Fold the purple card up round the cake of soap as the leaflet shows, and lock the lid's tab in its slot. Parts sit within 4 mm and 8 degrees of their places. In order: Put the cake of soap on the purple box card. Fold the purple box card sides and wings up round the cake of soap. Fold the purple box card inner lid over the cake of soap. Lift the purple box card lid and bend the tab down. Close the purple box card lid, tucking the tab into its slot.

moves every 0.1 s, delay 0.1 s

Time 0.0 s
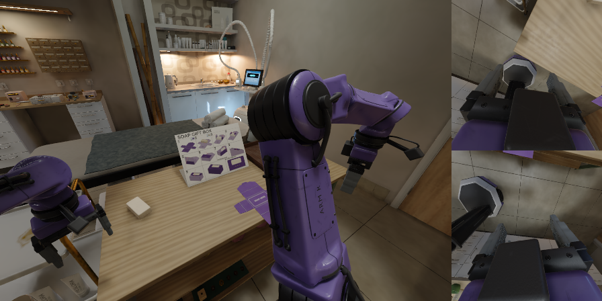C530 R594585346500600500566500576094e521518306 L410607311500600500566500576094e428535231

hold
R500497500 L500497500
R500490500e500491500 L500491500e500491500
R500481500e500482500 L500481500e500482500
R500473499e500475499 L500473499e500474500
R500471499e500474499 L500470499e500474499
R500472499e500474499 L500472499e500474499
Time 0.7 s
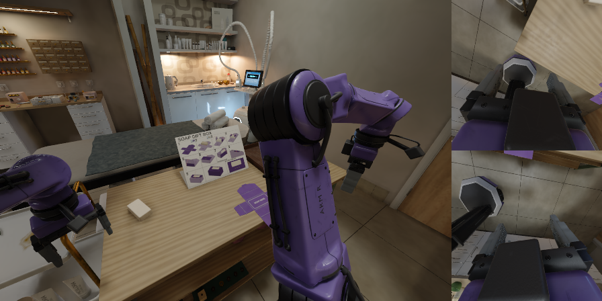C530 R594584346500600500566500576094e521518306 L410606311500600500566500576094e428535231

R500474500e500474500 L500474500e500475500
R500478500e500475501 L500479500e500475501
R500486500e500480502 L500486500e500481501
R500494500 L500494500
hold
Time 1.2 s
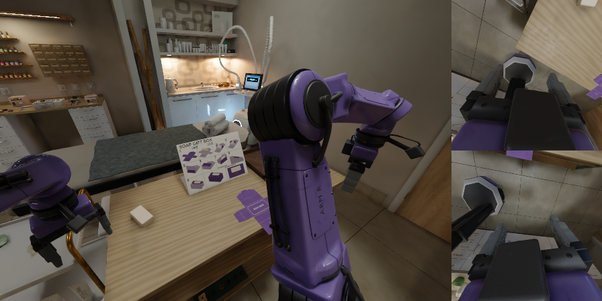C530 R594584346500600500566500576094e521518306 L410606311500600500565500576094e428535231

hold
hold
hold
hold
B500500498
B500500493
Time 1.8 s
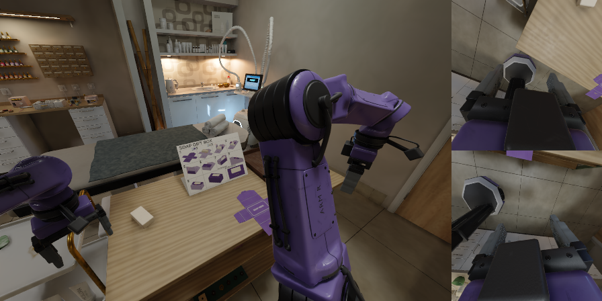C530 R594585346500600500566500576094e521518306 L410607311500600500566500576094e428535231

B499500485
B499500476
R502500499 B499500469
B499500462
L501500501 B498500455
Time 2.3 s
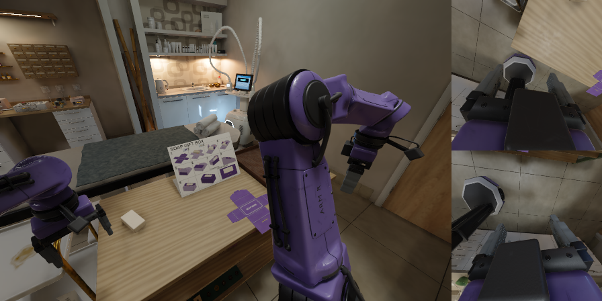C530 R594585346500600500566500576094e521518306 L410607311500600500566500576094e428535231

B498500448
R501500499 B498500442
B497500437
B497500432
B497500427
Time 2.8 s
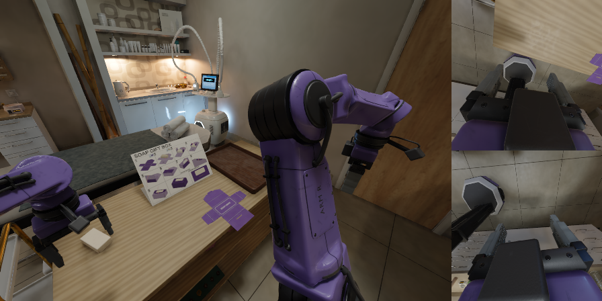C530 R594585346500600500566500576094e522518306 L410607312500600500565500576094e429535231

R501499499 L501499500 B497500422
B497500419
B497500417
B496500415
B496500413
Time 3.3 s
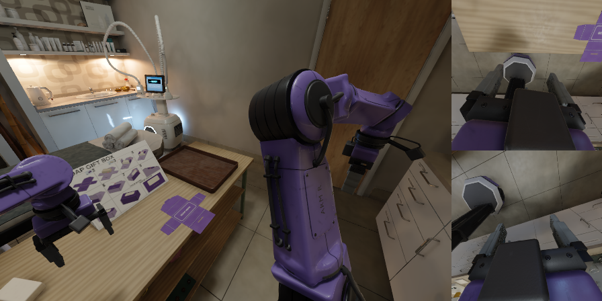C530 R594585346500600500566500576094e522518306 L410607312500600500565500576094e429535231

B496500412
B497500412
B497500413
B497500415
B496500417
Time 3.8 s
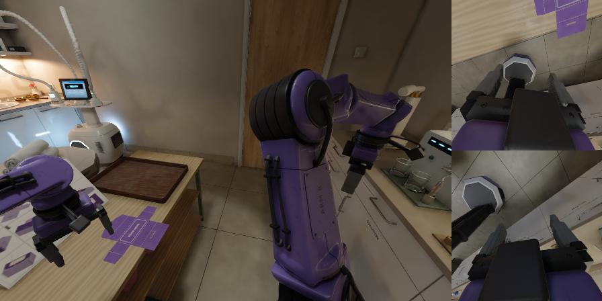C530 R594585346500600500566500576094e521518306 L410607312500600500565500576094e429535231

B496500420
B497500423
B497500428
B497500432
B497500438
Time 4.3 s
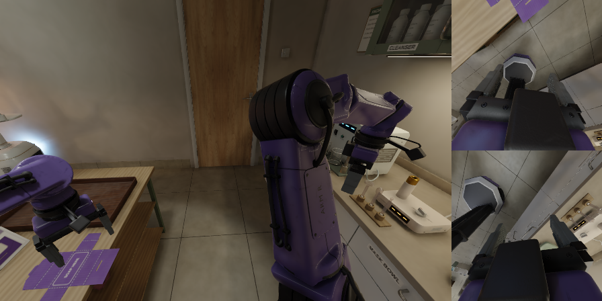C530 R594585346500600500566500576094e521518306 L410607312500600500565500576094e428535231

L499500499 B498500444
B498500450
R499500500 B498500456
L499500499 B498500464
R499500500 B499500471
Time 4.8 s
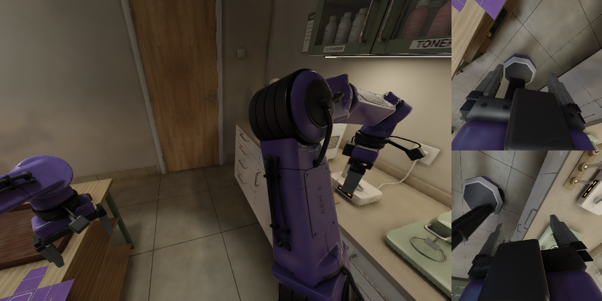C530 R594585346500600500566500576094e521518306 L410607312500600500566500576094e428535231

B499500479
R498499500 L499500499 B499500486
R498499501
L499500499 B505500499
B514500501
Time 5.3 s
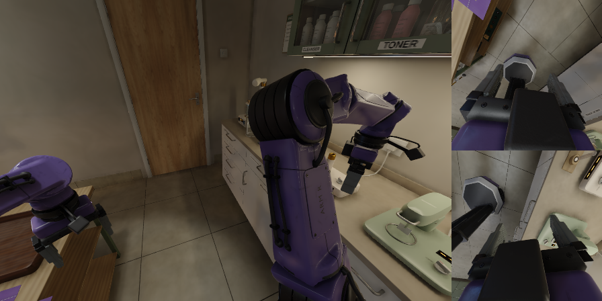C530 R594585346500600500566500576094e521518306 L410607311500600500566500576094e428535231

R498500501 B525500501
B536500501
B546500502
B554500502
B560500501
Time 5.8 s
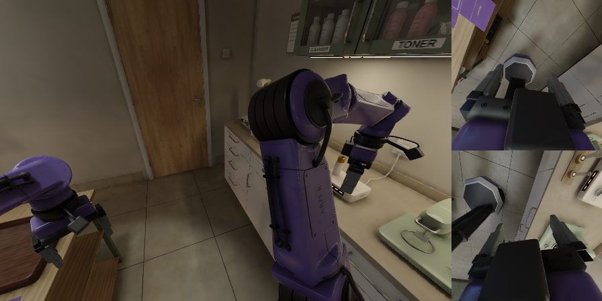C530 R594585347500600500566500576094e521518306 L410606311500600500565500576094e428535231

B565500501
B569500500
B570500500
B570500500
B567500500
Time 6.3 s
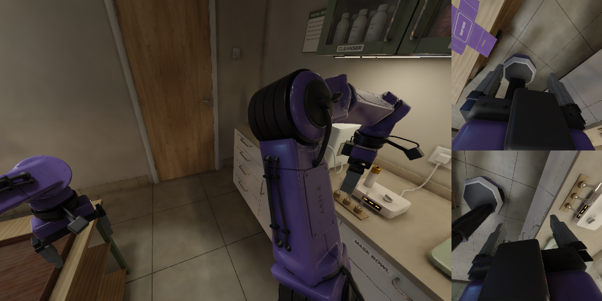C530 R594585346500600500566500576094e521518306 L410607311500600500565500576094e428535231

B563500500
B557500500
B550500500
B541500500
B531500500
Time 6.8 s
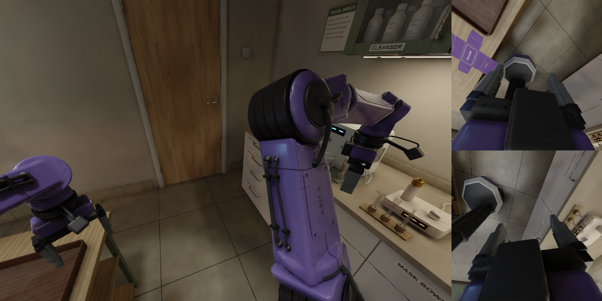C530 R594585346500600500566500576094e522518306 L410607311500600500566500576094e429535231

B520500500
hold
B502500504
B500500512
B500500522
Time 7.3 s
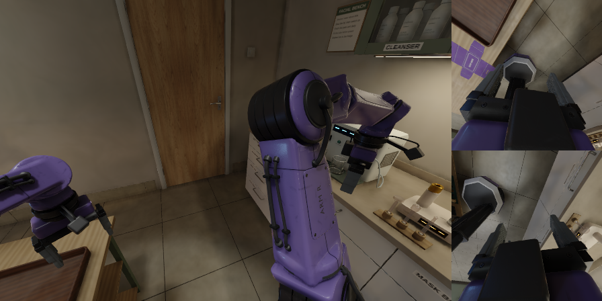C530 R594585346500600500566500576094e521518306 L410607311500600500566500576094e429535231

R497500501 L497501500 B499500533
B500500543
R498499500 B500500552
L499499498 B500500559
B500500566
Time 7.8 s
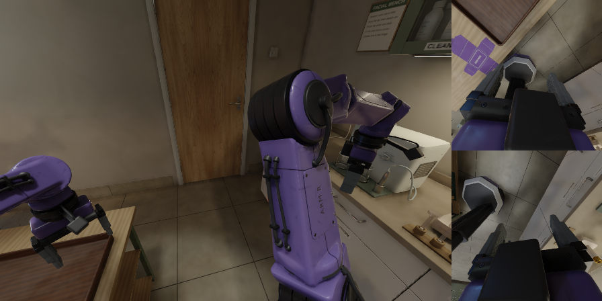C530 R594585346500600500566500576094e521518306 L410607311500600500566500576094e428535231

R499500500 L499500499 B500500572
B500500577
B500500580
B500500583
B500500584
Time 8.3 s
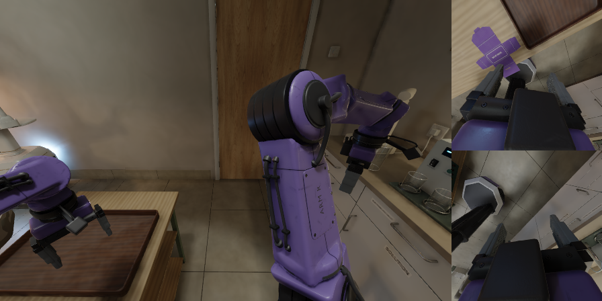C530 R593585347500600500566500576094e521518306 L409607311500600500566500576094e428535231

B500500584
L500500499 B500500582
B500500580
B501500576
B501500571
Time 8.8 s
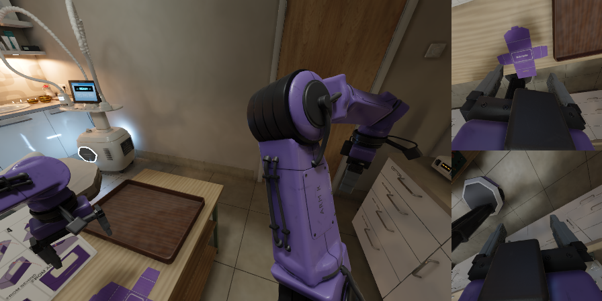C530 R593585347500600500566500576094e521518306 L409607311500600500566500576094e428535231

B500500564
B500500557
L501499500 B500500549
R501500499 B500500540
R501500499 L501500501 B500500530
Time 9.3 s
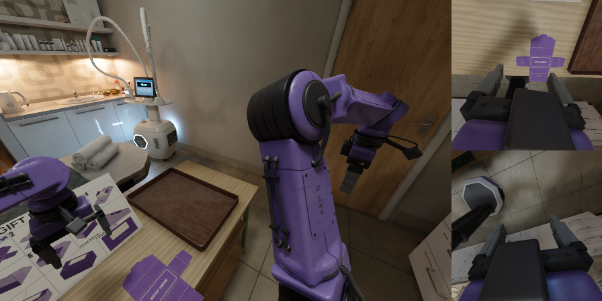C530 R593585347500600500566500576094e521518306 L409607311500600500566500576094e428535231

B500500520
R502500500 B500500510
R502500500 L502499501
hold
hold
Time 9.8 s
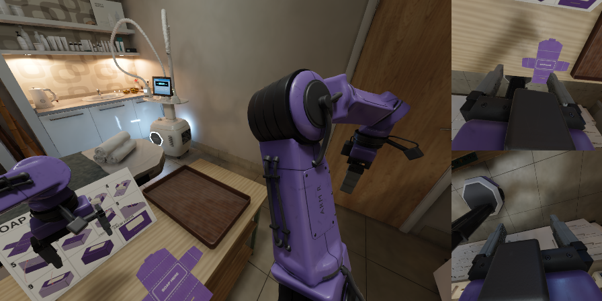C530 R594585347500600500566500576094e521518306 L410607311500600500565500576094e428535231

hold
hold
hold
Re505496493
Re510492486
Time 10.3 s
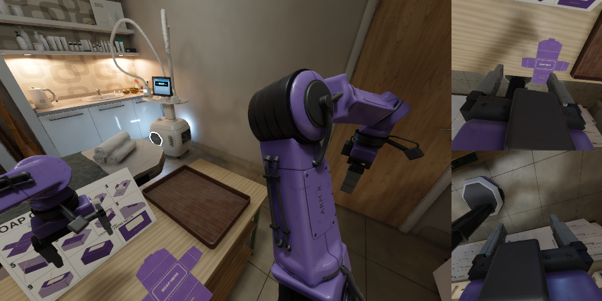C530 R594585347500600500566500576094e521518306 L410607311500600500565500576094e429535231

R497502501500500500460 L498500498
R484508503500500500460e490501496 L490504492500498500500
R468517507500499500460e471509506 L480508485500497500500
R451525512500499500460e459513505 L469513478500495500500
R440530515500499500460e457514500 L462515473500495500500
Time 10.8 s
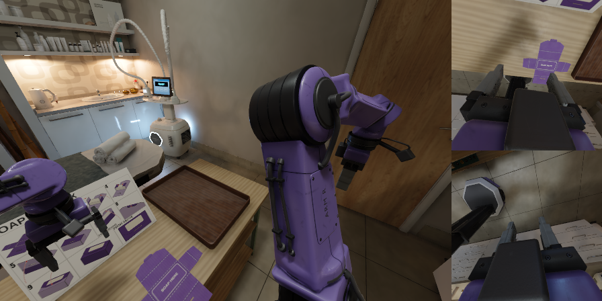C530 R589587348500600500565500576049e519517303 L407608309500600500564500577094e426534230

R436533516500499500480e459514493 L459517470500494500500
R435534515e464512489 L460516469500494500500
R436534515e470510487 L461516469500493500500
R435534515e472511487 L460516470500494500500
R435534514500499501500e472513488 L460517470500494500500
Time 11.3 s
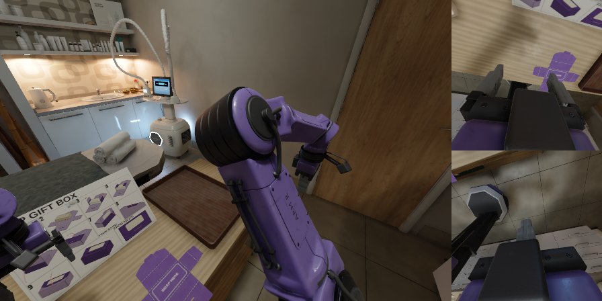C530 R562602355501600500564500577000e501523301 L390615296500600500557500582094e419533223

R434534511e472515488 L460517470500494500500
R434535506e477511486 L460516470500493500500
R435536502501499501500e490501483 L460516469500494500500
R435537496e503492483 L460517469500494500500
R436536492501499501500e512487486 L460517469500494501500
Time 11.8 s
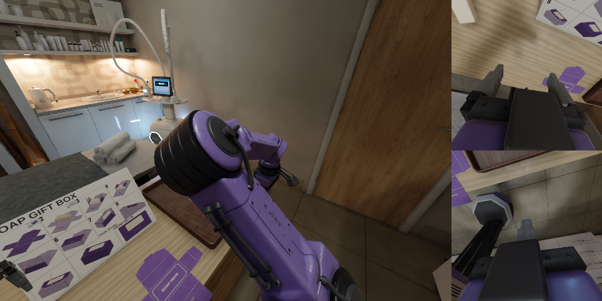C530 R533619359501600499563500577000e490529295 L371623283501600500548499587094e410535216

R436536487500498501500e515486491 L461518470500493501500
R437536482e516488496 L461519471500493501500
R438536477e514490500 L461521472500494500500
R439535473501499501500e508495502 L462523472500494500500
R441534469e502499504 L463525472500494500500
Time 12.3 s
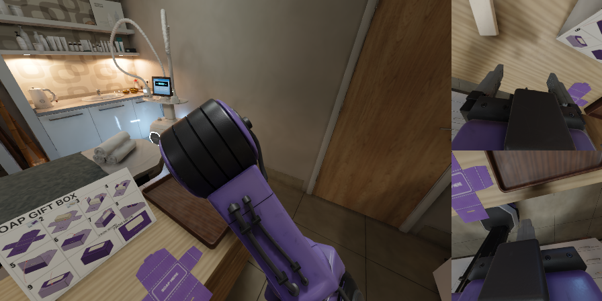C530 R504635353501600499562500579000e495524292 L353631270500600500540500592094e402541211

R442534467e496504505 L464527473500494501500
R442534466500499502500e491508507 L465529473500495501500
R442535465e488512509 L466530474500495501500
R443535465500499501500e484516509 L467532475500495500500
R443535465500499501500e481520509 L467533475500495500500
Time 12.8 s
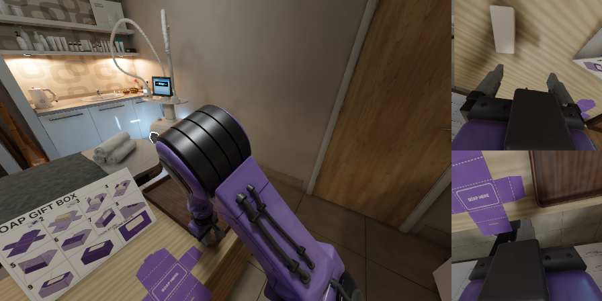C530 R479652338501600500561499579000e492527294 L337643258500600500531500595094e394551208

R442534465e478523508 L467534476500495500500
R444533466500499502500e478525507 L469532477500495501500
R452528472e481523506 L474527481500496501500
R464521479e486519505 L481520486500497501500
R479511489e493511504 L490511492
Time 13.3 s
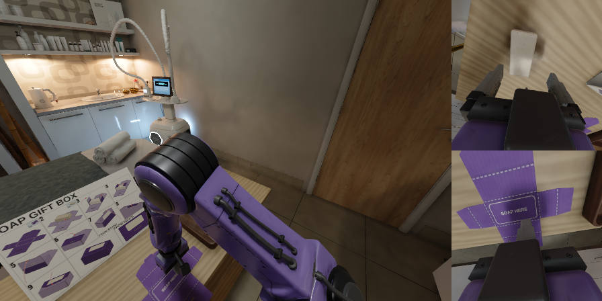C530 R455667323501600500560499580000e482538296 L323658247501600500524500597094e388567207

L496504497
hold
hold
hold
R500509500500499500500 L500512500
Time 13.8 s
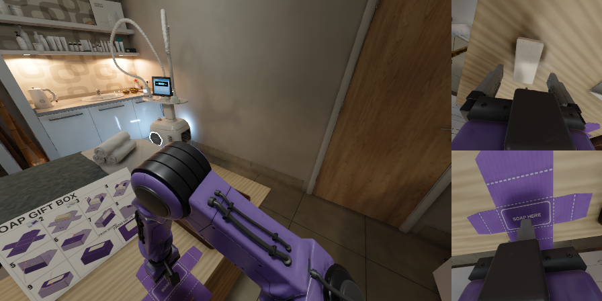C530 R449670320500600500560500580000e480540297 L320661245500600500523500597094e386572207

R500518501 L500524500
R500522501 L501532500
R499519501 L500531500
R500514500 L500528500
R500509500 L501523499
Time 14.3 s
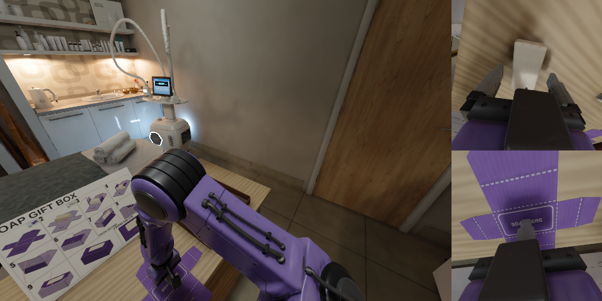C530 R449676320500600500559500581000e478545299 L320670245500600500523500597094e386579208

L501515500
R500504500
hold
hold
hold
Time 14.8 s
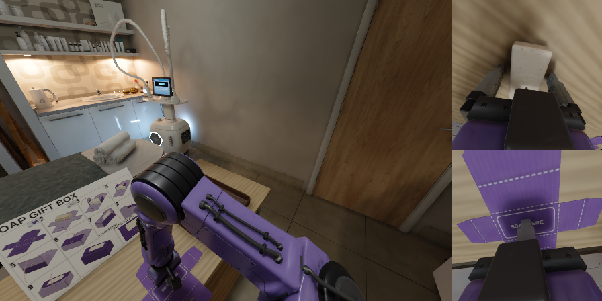C530 R449678321500600500559500581000e477547300 L320677245500600500523500597094e386584209

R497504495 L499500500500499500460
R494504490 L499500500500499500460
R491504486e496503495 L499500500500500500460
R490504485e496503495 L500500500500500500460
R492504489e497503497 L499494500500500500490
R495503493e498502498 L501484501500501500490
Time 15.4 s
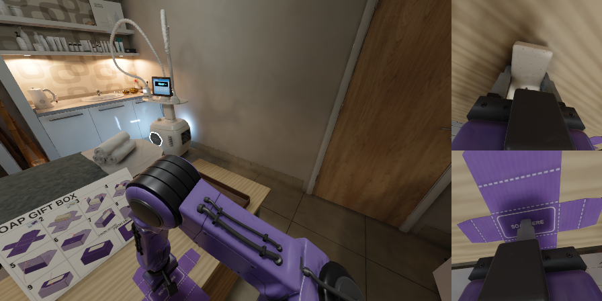C530 R446678318500600500559500581000e475547298 L320676245500600500522500597060e386584209

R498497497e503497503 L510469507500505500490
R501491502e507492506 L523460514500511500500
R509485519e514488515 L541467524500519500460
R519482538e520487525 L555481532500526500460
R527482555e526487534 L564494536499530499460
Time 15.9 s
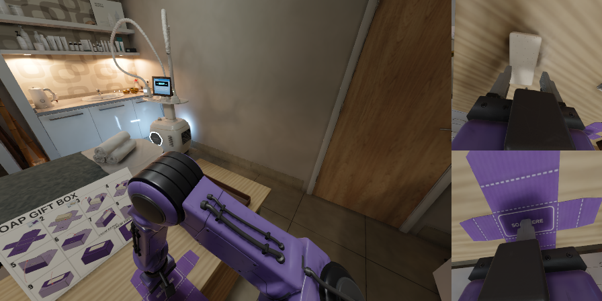C530 R447675318500600500559500581000e478545299 L327665249499600501533500594061e388567208

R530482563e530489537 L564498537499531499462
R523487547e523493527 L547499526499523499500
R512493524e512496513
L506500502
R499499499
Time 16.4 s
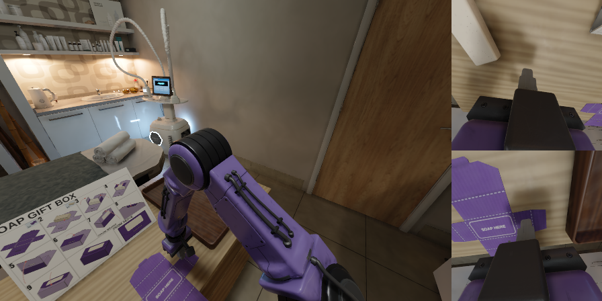C530 R456669338500600499559501581000e488540311 L350662261499600500566501575000e393556211

hold
hold
L499499500500499500540
L489498494500495500540
L477498486500489500540
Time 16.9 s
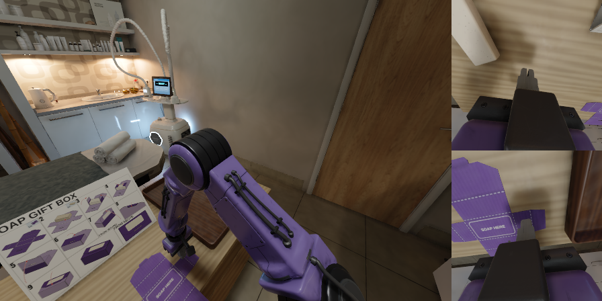C530 R457669338500600500559500581000e488540312 L350663262500600500566500575018e393556212

L464497479500483500540
L456496475500479500536
L452495473500476500500
L452495474500476500500
L459496477500480501500
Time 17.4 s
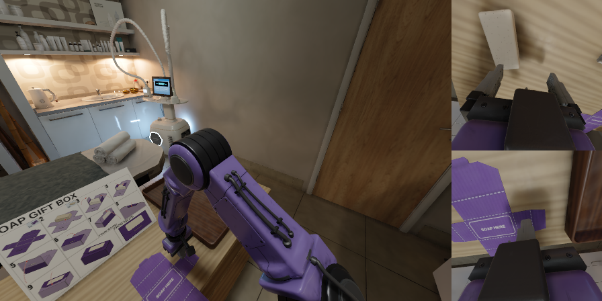C530 R457669338500600500559500581000e488540312 L335661253500600500545500589094e390562209

L469497483500485501500
L483499490
L493499496
hold
hold
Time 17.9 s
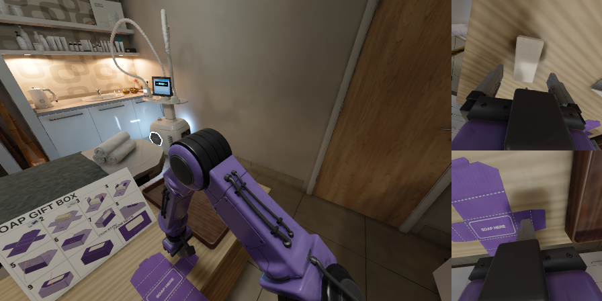C530 R457669338500600500559500581000e488540312 L322660246500600500525500597094e387569208

hold
L499513500
L499525500500499500500
L500533500
L500532500
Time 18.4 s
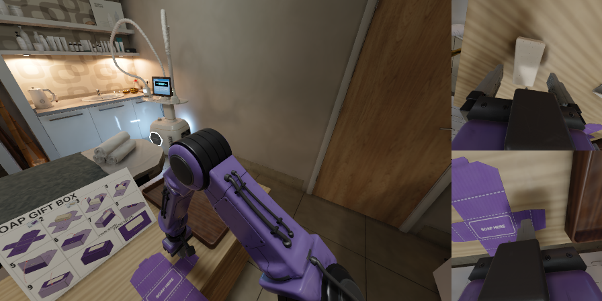C530 R457669338500600500559500581000e488540312 L322666246500600500525500597094e387572208

L500528500
L500524499
L500515500
hold
hold
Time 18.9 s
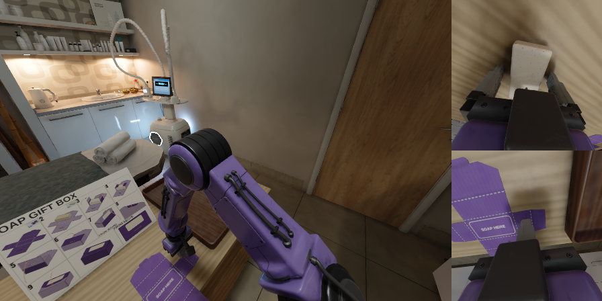C530 R457669338500600500559500581000e488540312 L322676246500600500524500597094e387582210

L500500500
hold
L500500500500500500460
L500500500500500500460
L500500500500500500460
L500500500500500500460
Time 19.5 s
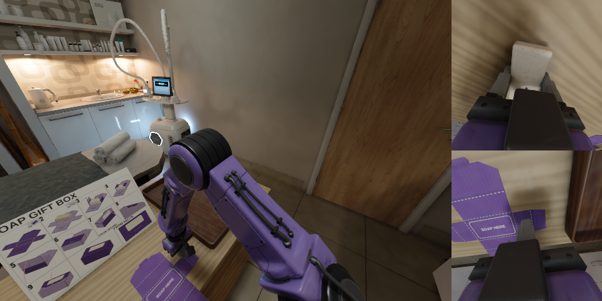C530 R457669338500600500559500581000e488540312 L322676246500600500524500597060e387583210

L500500500500500500490
L500500500500500500490
L500499500500500500490
L500492500
L502483501500501500500
L511468506500505500500
L524459513500511500500
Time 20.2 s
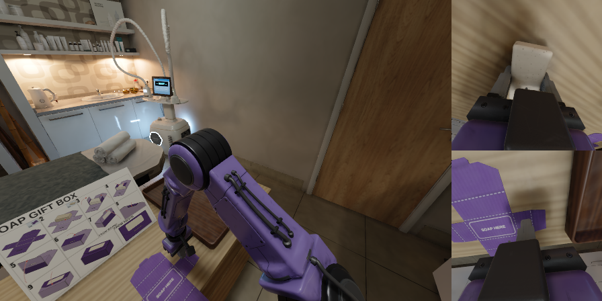C530 R457669338500600500559500581000e488540312 L322673246500600500525500597060e387580210

L541465523500519500500
L554480531500526500500e512456503
L562493535499530499500
L564497536500531499500
L564498536500531499500
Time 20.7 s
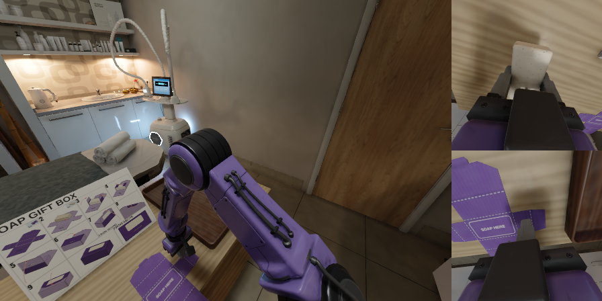C530 R457669338500600500559500581000e488540312 L342663258499600500556501583060e391560210

L564497536500530500500
L564497536500530500500
L564497536500530499500
L564499536500530499500e516493518
L563500536500530499500e516496520
